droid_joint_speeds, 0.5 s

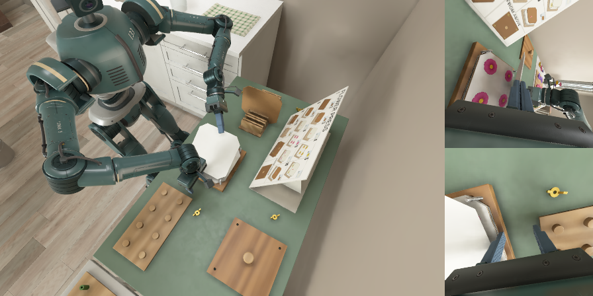R joints 95 40 -113 93 -87 70 -125, 489 -203 881, 0 0 -100, -5 -100 0, 58. L joints 71 42 -86 114 39 -31 109, 500 -8 990, 53 -71 -46, -3 -56 83, 1. Torso joints 405. Base. Camera 739 -449 1680, -25 46 -85, 89 46 -1

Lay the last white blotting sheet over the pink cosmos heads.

[0.00, 0.00, 0.00, -0.01, 0.00, 0.00, 0.00, 0.47, -0.09, -0.07, 0.02, -0.04, -0.11, -0.02, 0.03, 0.84, 0.000, 0.000, 0.000, 0.000]
